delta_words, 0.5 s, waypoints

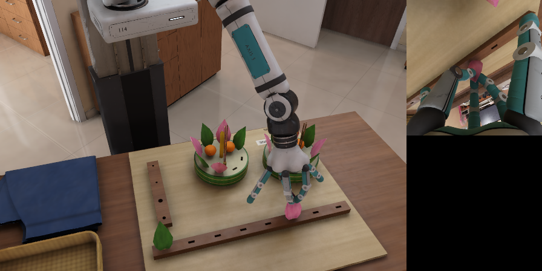R 229 726 570, 18 90 -40, 24 -43 -87, 6, tips 0 -8 145, 105 -34 136, 7 10 146, -7 10 146, -104 -34 137. Base. Camera 818, 0 67 75, 100 1 0

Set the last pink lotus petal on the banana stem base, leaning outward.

R left 3 up 41 near 1 cw 2 close 6t500503498i500501500m498498499r502498499l500500499 B500500500
